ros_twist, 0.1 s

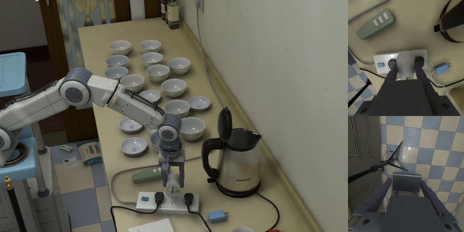R 607 51 178, 0 0 -100, 0 -100 0, 80. L 463 698 100, -7 3 -100, 35 94 0, 44. Camera 1641 454 1199, -80 17 -57, 24 97 -4

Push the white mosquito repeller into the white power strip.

right_twist: {linear: {x: 0.000, y: 0.000, z: 0.000}, angular: {x: 0.00, y: 0.00, z: 0.00}}
right_gripper: {position: 0.080}
left_twist: {linear: {x: -0.006, y: 0.004, z: -0.031}, angular: {x: 0.00, y: 0.00, z: 0.00}}
left_gripper: {position: 0.034}
